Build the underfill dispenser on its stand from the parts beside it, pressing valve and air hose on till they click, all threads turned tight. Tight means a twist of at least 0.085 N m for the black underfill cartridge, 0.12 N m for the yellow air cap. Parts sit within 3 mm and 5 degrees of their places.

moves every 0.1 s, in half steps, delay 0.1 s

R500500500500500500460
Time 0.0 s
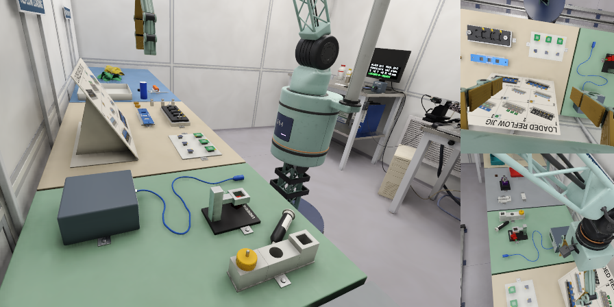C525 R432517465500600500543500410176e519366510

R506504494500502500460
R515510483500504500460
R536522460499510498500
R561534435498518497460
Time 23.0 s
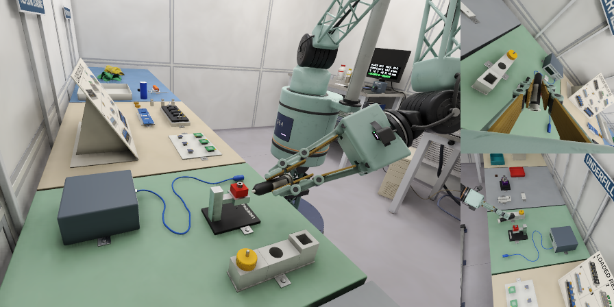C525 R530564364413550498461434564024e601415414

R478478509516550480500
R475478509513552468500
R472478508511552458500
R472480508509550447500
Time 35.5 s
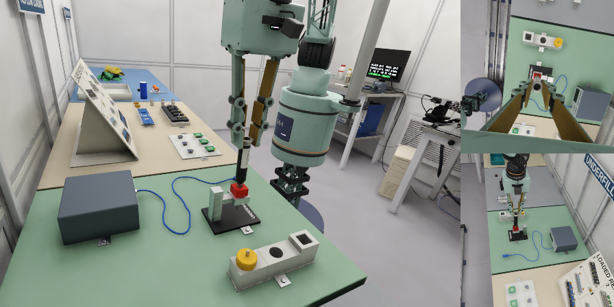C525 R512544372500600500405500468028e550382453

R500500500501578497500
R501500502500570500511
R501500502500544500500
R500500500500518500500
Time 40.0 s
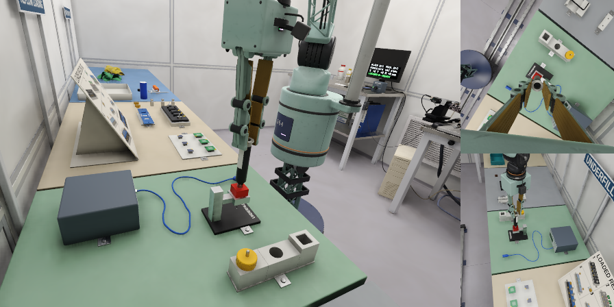C525 R512545372501600500428500431030e550382453

R503500501502562499500
R500500500502544499500
R500500500500532500500
R500500500500522500500
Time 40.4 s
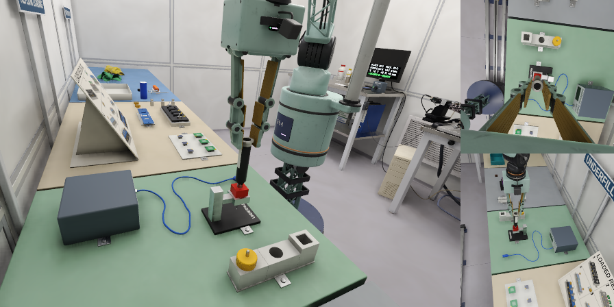C525 R512545373501600500407501464030e550382452

R500500500500514500500
hold
hold
hold
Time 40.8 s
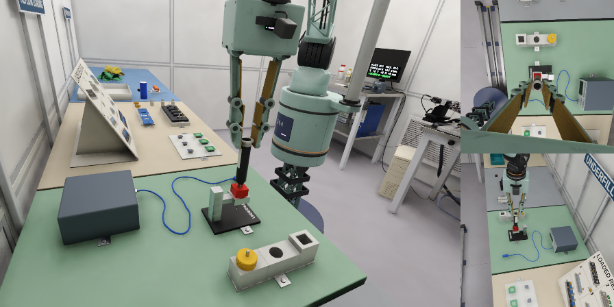C525 R512545373501600500404501472030e550382452

hold
hold
R501498497
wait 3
R500498500497512499500
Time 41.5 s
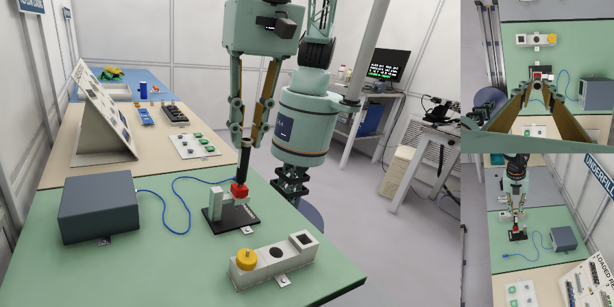C525 R512545373501600500404501472030e550382452

R500498500500522500500
R500498500500526500500
R502498499500526500500
R500498500500528500500
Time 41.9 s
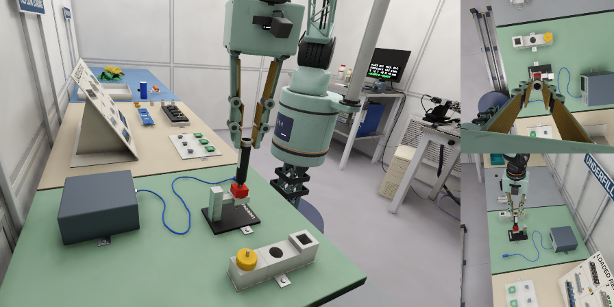C525 R512545372501600500401501486029e550382452

R500498500500530500500
R500500500500526500500
R500500500500520500500
hold
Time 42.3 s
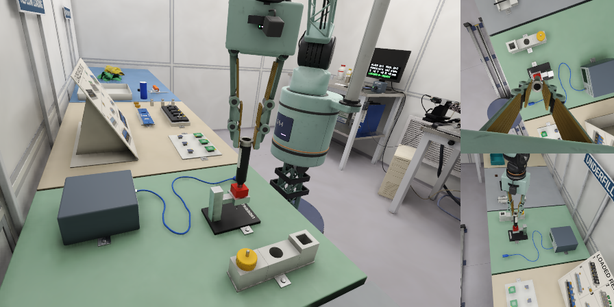C525 R512545372501600500400501502030e550382452

hold
R500500500500504500500
hold
R500500500500504500516
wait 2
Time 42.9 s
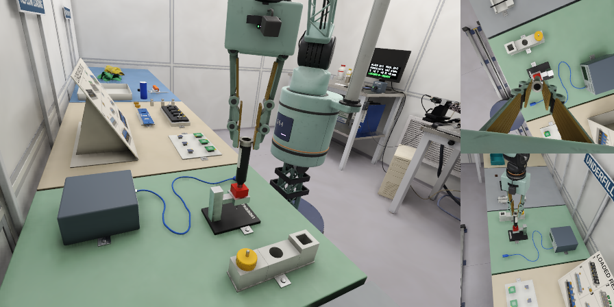C525 R512545372501600500400501505030e550382452

hold
hold
hold
R500496500
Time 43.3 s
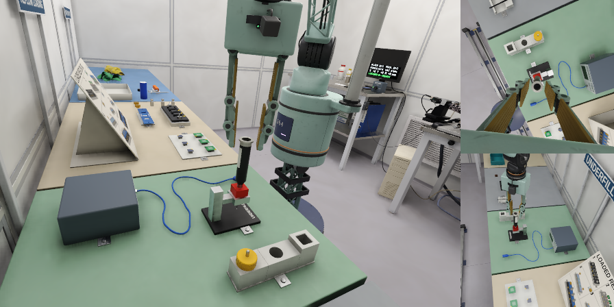C525 R512545372501600500400501507046e550382452

R500486500
R501472497500496500510
R502458473500472500500
R502456444500446500500
